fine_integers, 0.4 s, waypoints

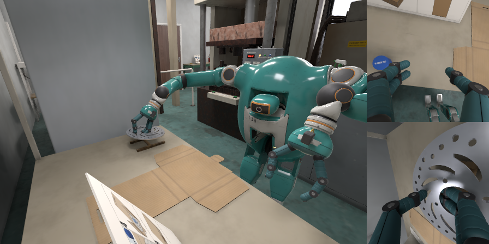R 548 -435 78, 68 -8 -73, -72 7 -69, 10, tips 0 -10 140, 12 18 145, -12 17 145. L 501 224 129, 50 -14 -85, -7 -99 12, 71, tips 0 44 145, 12 -44 147, -12 -44 147. Base. Camera 932 314 447, -63 -68 -37, -72 69 -3
54818,-43519,7827,-17047,18784,-7568,1003,0,-951,13983,1152,1775,14460,-1152,1748,14503,50065,22361,12860,29040,-611,7915,7100,0,4440,14536,1152,-4370,14656,-1151,-4370,14656,0,0,0

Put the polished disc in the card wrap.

54511,-39421,10546,-17015,18827,-7523,2425,0,-2064,14470,1151,2176,14582,-1152,2159,14597,50022,22405,12847,29036,-608,7916,7148,0,4470,14537,1151,-4398,14690,-1152,-4398,14690,-54,-3,-1
